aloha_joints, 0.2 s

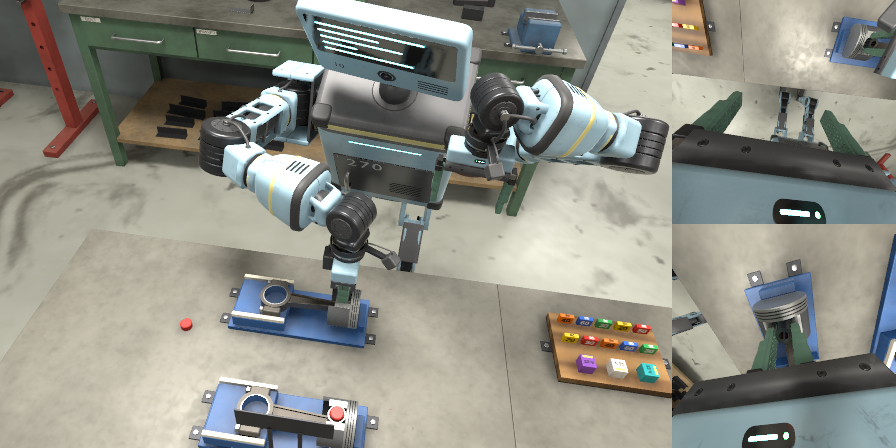R joints 135 12 -97 87 -76 87 -23, 513 -10 954, 0 0 -100, 99 10 0, 21. L joints 159 43 -88 109 127 -106 72, 390 186 1151, 0 0 -100, 0 -100 0, 110. Torso joints 360. Base. Camera 1157 94 1774, -70 -14 -70, -24 97 5
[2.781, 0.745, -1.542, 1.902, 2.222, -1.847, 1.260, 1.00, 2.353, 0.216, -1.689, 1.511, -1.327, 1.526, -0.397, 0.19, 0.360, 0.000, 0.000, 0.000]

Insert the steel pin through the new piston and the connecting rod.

[2.781, 0.746, -1.542, 1.902, 2.222, -1.847, 1.260, 1.00, 2.345, 0.217, -1.693, 1.515, -1.334, 1.519, -0.395, 0.32, 0.360, 0.000, 0.000, 0.000]
